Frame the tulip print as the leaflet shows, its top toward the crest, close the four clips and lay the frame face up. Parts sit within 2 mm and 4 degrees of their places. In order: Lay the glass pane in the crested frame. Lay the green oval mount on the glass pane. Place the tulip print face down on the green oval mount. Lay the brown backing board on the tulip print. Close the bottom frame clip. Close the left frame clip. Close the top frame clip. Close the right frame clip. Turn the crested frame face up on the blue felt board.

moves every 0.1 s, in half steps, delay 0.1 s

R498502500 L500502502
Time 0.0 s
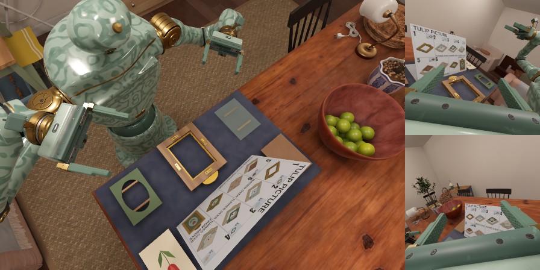C566 R460603290598507482481506402110e367648262 L517648382480507402403482519110e504702475

B497502498
B490508492
B480516484
R498500508 B472523478
B467528474
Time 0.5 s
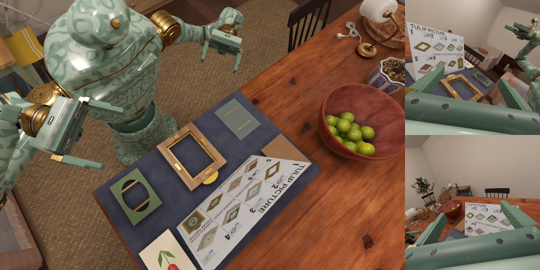C566 R453603297597507478477506403110e359648273 L515648387475507403404482523110e505702481

B465529473
L500504500 B466528473
B471524477
B478519482
B486511489
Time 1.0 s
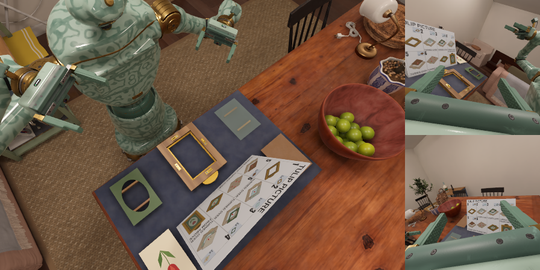C566 R442602314595507470469505405110e347648295 L510648397467506406407482531110e508702491

hold
hold
hold
hold
hold
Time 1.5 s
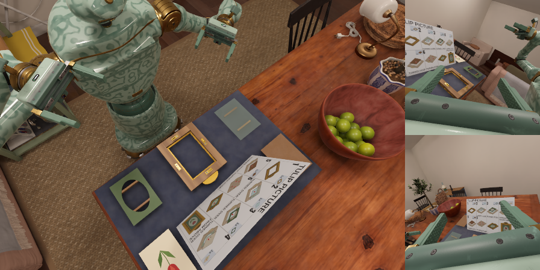C566 R440603316595507468468506405110e344648300 L510648398466507406407482532110e509702493

hold
hold
hold
hold
R496492504e508486498 L498492502e510482503
R496476506e510474503 L498478504e508464506
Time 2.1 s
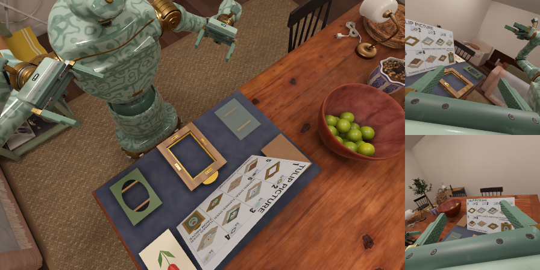C566 R440602316595507468468506405110e344647300 L510648398466507406407482532110e509701493

R496460506498500498500e508462506 L496462506498500498500e506448508
R496452504e508454508 L496452506e510438509
R498448502e512450507 L498448502e516432509
R500456500e510452507 L500454500e514436509
R500460498e506454508 L502460500e510440509
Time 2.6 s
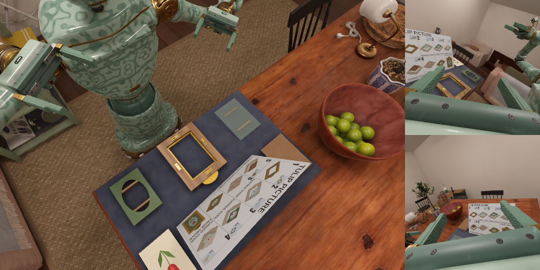C566 R439588317595506468468505405110e346637303 L509634399466506406407483532110e510687496

R498466498e504458508 L500466500e506444508
R500466498e504458508 L500466500e506444508
R502470498e504460508 L502470500e504446508
R502482498502500502500e502470508 L502482498502500502500e497452510
R502496496 L502496498e502470506
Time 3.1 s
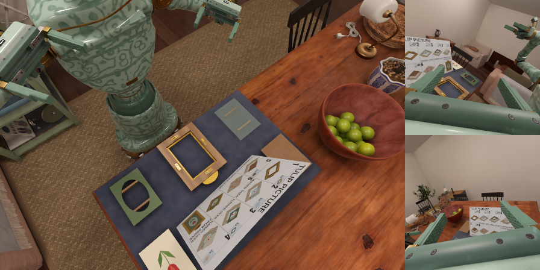C566 R440580316595507469468505405110e345629305 L509626399466506406407482532110e509675498

hold
hold
hold
hold
R498502502
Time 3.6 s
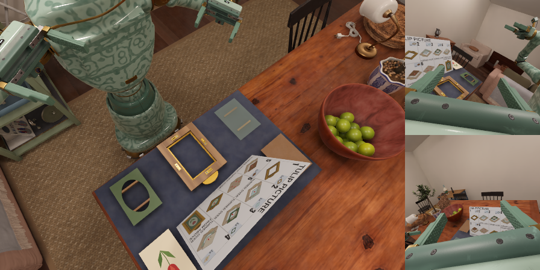C566 R440580316595507468468506405110e345629305 L510626398466507406407482532110e509674499

R502508502500498500500
R510514509500494502500e500492500
R515524517500488504500e496492502
R521534525502484504500e498496502
R528544532506478506500e498500500
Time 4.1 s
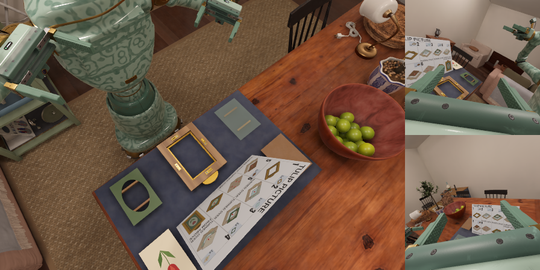C566 R443583318596509474474505404110e344629305 L510626398466507406407482532110e509674499

R532552540508472506500e496498502
R531560548512468507500e494504502
R529566554518466505500e492508502
R525568557526464501500e488504505
R521564559534464500500e486508503
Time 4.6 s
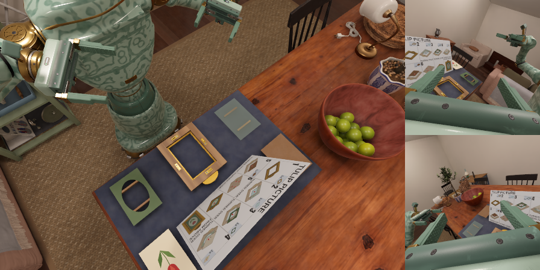C566 R452600332599515507504519402110e341632306 L510626398466507406407482532110e509674499

R515558555542466496500e486508505
R509552547550470493500e484508507
R504544532559478491500e480510507
R501540512565488490500e481510509
R501538486567498488500e475510509
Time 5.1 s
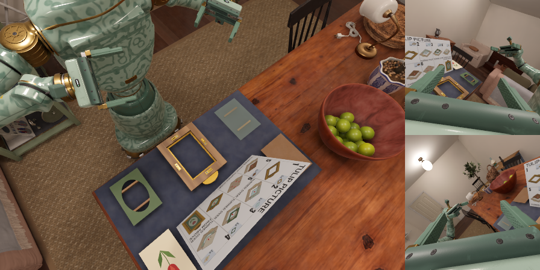C566 R455613341595497532528561426110e335636309 L510626398466507406407482532110e509674499

R498540462569510490500e477510511
R496548436571524492500e475510513
R489562417568532494500e473506515
R482582401564542500500e473502515
R470602394558550505500e473502515
